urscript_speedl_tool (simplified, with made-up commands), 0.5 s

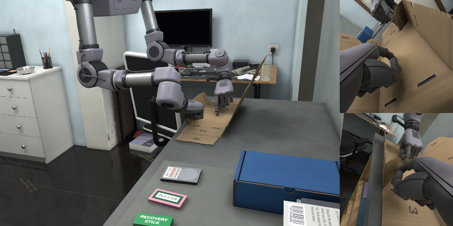R 58 438 1063, 10 96 26, 64 -26 72, 0, tips 33 78 95, 26 110 121, 5 40 64, -11 38 59, -27 36 54. L 209 455 1231, 11 97 -21, 32 16 93, 0, tips 33 -78 95, 26 -110 121, 5 -40 64, -11 -38 59, -27 -36 54. Base. Camera 1297, -2 34 94, 100 5 0

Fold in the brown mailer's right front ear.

right: speedl(in_tool([0.024, 0.009, 0.015, 0.04, 0.11, -0.06]), a=5)
right: rq_move(255)
right: set_thumb([0.000, 0.000, 0.000])
right: set_index([0.000, 0.000, 0.000])
right: set_middle([0.000, 0.000, 0.000])
right: set_ring([0.000, 0.000, 0.000])
right: set_little([0.000, 0.000, 0.000])
left: speedl(in_tool([0.000, 0.000, 0.000, 0.00, 0.00, 0.00]), a=5)
left: rq_move(255)
left: set_thumb([0.000, 0.000, 0.000])
left: set_index([0.000, 0.000, 0.000])
left: set_middle([0.000, 0.000, 0.000])
left: set_ring([0.000, 0.000, 0.000])
left: set_little([0.000, 0.000, 0.000])
set_base([0.000, 0.000, 0.000])
